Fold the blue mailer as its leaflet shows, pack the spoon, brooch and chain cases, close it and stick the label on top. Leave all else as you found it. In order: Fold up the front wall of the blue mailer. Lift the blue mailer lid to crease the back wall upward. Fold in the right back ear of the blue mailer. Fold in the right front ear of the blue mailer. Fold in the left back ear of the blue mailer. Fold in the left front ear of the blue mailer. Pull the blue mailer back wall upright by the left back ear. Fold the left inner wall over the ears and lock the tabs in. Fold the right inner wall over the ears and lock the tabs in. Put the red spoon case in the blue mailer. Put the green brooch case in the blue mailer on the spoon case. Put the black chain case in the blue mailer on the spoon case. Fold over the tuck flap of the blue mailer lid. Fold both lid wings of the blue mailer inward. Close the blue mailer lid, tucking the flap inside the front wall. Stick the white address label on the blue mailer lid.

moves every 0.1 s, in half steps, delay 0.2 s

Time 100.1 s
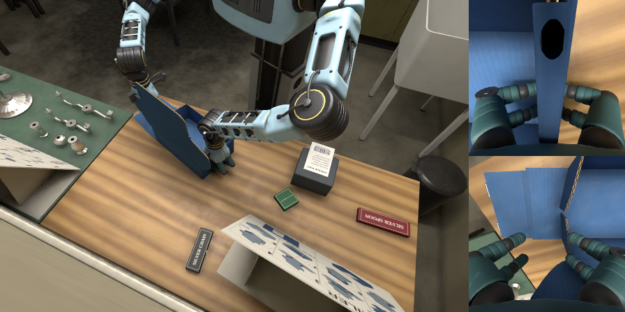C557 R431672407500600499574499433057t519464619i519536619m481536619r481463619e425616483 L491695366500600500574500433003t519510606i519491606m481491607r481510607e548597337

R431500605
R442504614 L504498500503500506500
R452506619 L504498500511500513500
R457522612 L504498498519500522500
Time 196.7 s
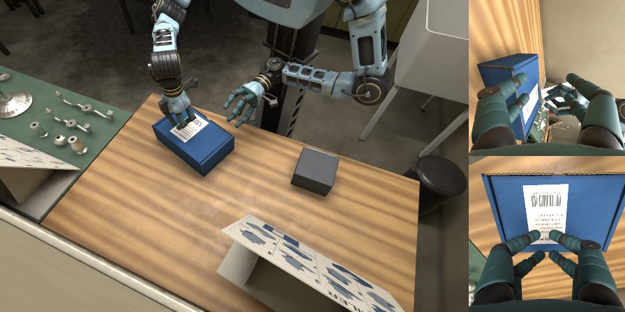C557 R464662389499600499575500434015t518481630i519513629m481512629r481488629e452617463 L506658389435521427486402484057t519537631i519463631m481463631r481537631e605629394

R519550524502500498500 L533492474
R509548511
R503536506502500498500 L506498497
R502526502502500496500
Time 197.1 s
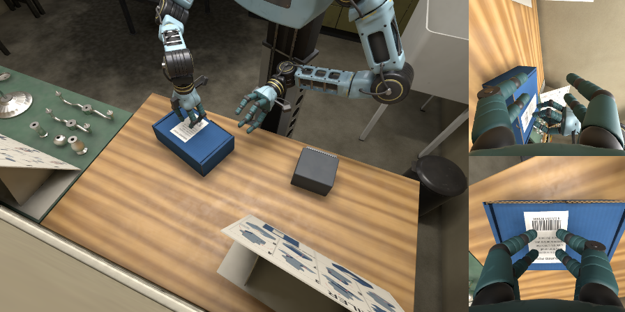C557 R469668395500600500575500434027t518478631i519522631m481522631r481478631e453622469 L514656383435521427487402484057t519537631i519463631m481463631r481537631e613621388

R500516502505500495500
R500506500505500495500
R500504502502500498500
R500506502498500502500
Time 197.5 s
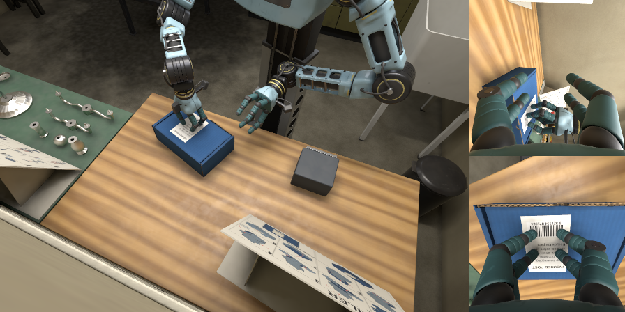C557 R469672395502600502575500434028t518478631i519522631m481522631r481478631e454622469 L515655382435521426487402484057t519537631i519463631m481463631r481537631e613620387

R502506504491500507500
R502506504487500511500r500501501
R502504504489500509500m500501501
hold
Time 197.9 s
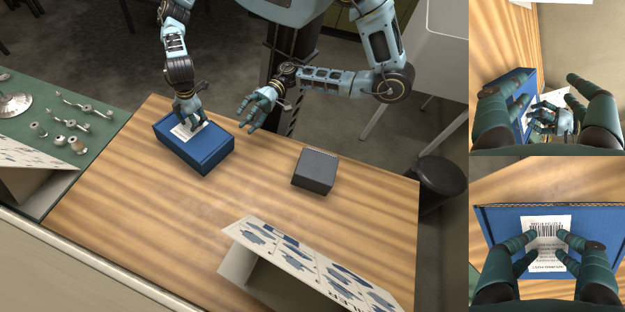C557 R470672395500600500575500434028t518478631i519522631m481522631r481478631e454622470 L515656382435521426487402484057t519537631i519463631m481463631r481537631e613620388

hold
hold
R497466506m500499500
R491428511t501494500i500507500m500505499r500494499
R479400526t500484500i500516500m500515500r500484500
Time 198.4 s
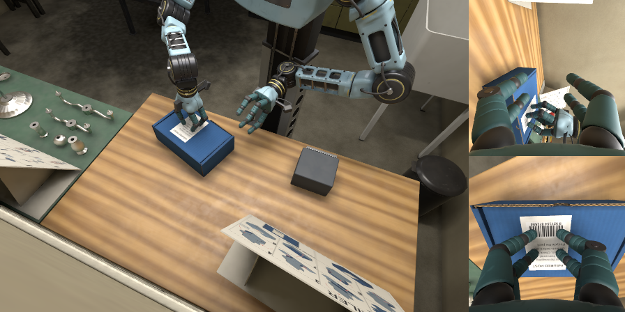C557 R470672395497600496575500434028t518478631i519522631m481523632r481478632e454623472 L515656382435521426487402484057t519537631i519463631m481463631r481537631e613621388

R465398542502500500500t500486500i500514500m500514500e451470518
R451412561502500498500r500490500e429454536
R437428573504500498500e411436552
R430440580504500496500e405422567
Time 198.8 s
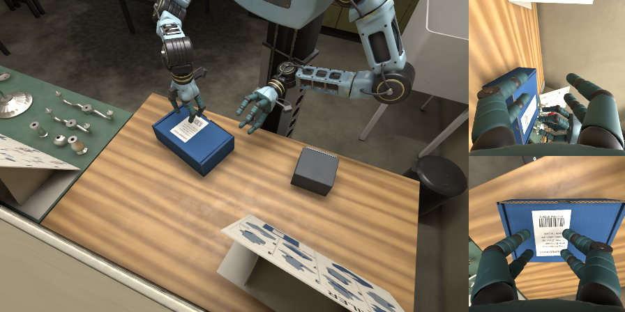C557 R467660398497600496575500434052t518465631i519533631m481533631r481467632e450621473 L515656382435521426487402484057t519537631i519463631m481463631r481537631e613621388

R430448582504500496500e417424573
R436454577504500496500e435434571
R446460568504500496500e450440563
R455466557e465452554
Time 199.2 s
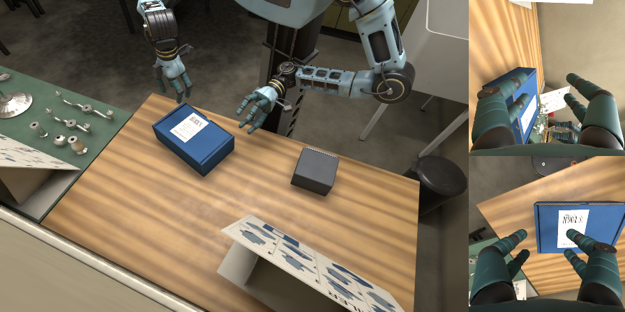C557 R456649410498600497575500434058t518463631i519537631m481537631r481463631e435610483 L515656382435521426487402484057t519537631i519463631m481463631r481537631e613620388

R462472548504500496500e476462546
R474482531
hold
R497496506
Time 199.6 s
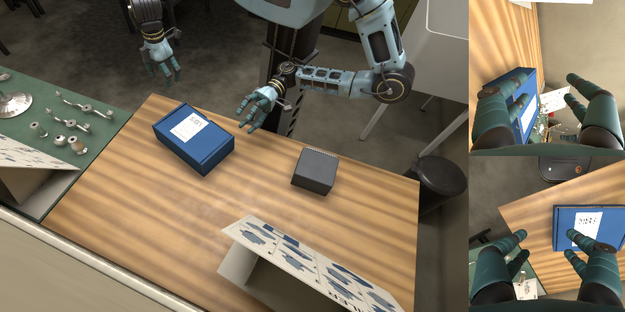C557 R448643420499600499575500434058t518463631i519537631m481537631r481463631e428602493 L515656382435521426487402484057t519537631i519463631m481463631r481537631e613621387

hold
hold
hold
hold
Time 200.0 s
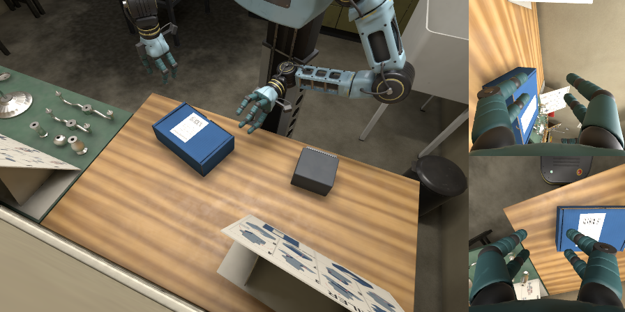C557 R446642422500600500575500434058t518463631i519537631m481537631r481463631e428600495 L515656382435521426487402484057t519537631i519463631m481463631r481537631e613620388

hold
hold
hold
hold
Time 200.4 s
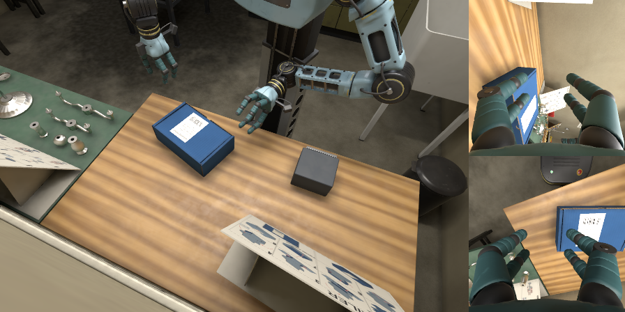C557 R447642422500600500575500434058t518463631i519537631m481537631r481463631e428600495 L515656382435521426487402484057t519537631i519463631m481463631r481537631e613620388

hold
hold
hold
hold
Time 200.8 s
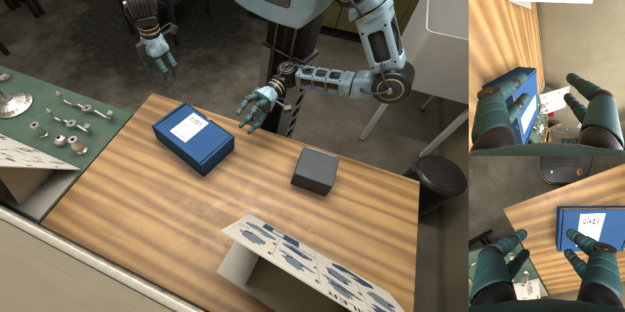C557 R447642422500600500575500434058t518463631i519537631m481537631r481463631e428600495 L515656382435521426487402484057t519537631i519463631m481463631r481537631e613620388

done
